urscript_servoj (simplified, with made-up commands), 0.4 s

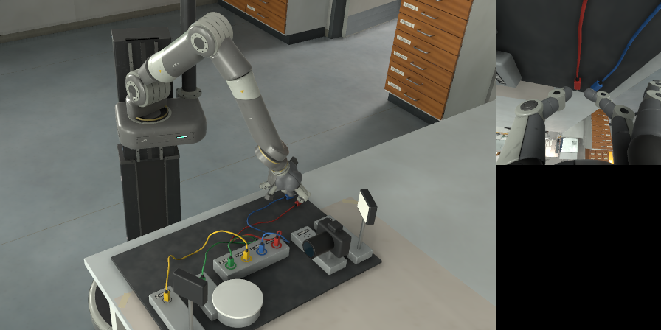R joints -32 42 14 115 -121 -31 -31, 334 450 59, -26 43 -86, -83 -55 -3, 21, tips 0 -23 176, 30 122 159, 0 21 178, -30 125 157. Torso joints 890. Base. Camera 1839 -154 1285, -79 23 -57, 25 97 4
servoj([-0.5586, 0.7274, 0.2379, 2.0151, -2.1096, -0.5419, -0.5438])
rq_move(220)
set_thumb([0.000, -0.023, 0.176])
set_index([0.030, 0.122, 0.159])
set_middle([0.000, 0.021, 0.178])
set_ring([-0.030, 0.125, 0.157])
set_torso([0.890])
set_base([0.000, 0.000, 0.0000])

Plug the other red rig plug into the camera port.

servoj([-0.5649, 0.7319, 0.2307, 2.0025, -2.1202, -0.5535, -0.5391])
set_thumb([0.000, -0.024, 0.176])
set_index([0.030, 0.126, 0.155])
set_base([0.000, 0.000, 0.0002])
